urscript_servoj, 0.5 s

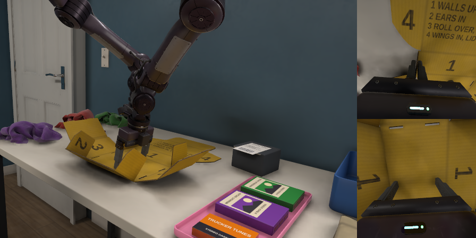R joints 53 2 -112 60 -41 -14 54, 378 64 16, 0 21 -98, 100 1 0, 100. L joints 57 16 -92 35 -61 -7 107, 525 209 47, -7 -1 -100, -1 -100 1, 5. Torso joints 945. Base. Camera -201 -568 330, 78 60 -19, 62 -78 6
servoj([0.9337, 0.0414, -1.9507, 1.0474, -0.7226, -0.2416, 0.9377]) # right
rq_move(23) # right
servoj([0.9940, 0.2878, -1.6046, 0.6114, -1.0640, -0.1246, 1.8602]) # left
rq_move(243) # left
set_torso([0.945])
set_base([0.000, 0.000, 0.0000])

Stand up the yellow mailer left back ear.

servoj([0.9168, 0.0323, -1.9592, 1.0147, -0.7076, -0.2364, 0.9303]) # right
rq_move(22) # right
servoj([0.9883, 0.3616, -1.5896, 0.7482, -1.0554, -0.1831, 1.9117]) # left
rq_move(250) # left
set_base([0.000, 0.000, 0.0005])
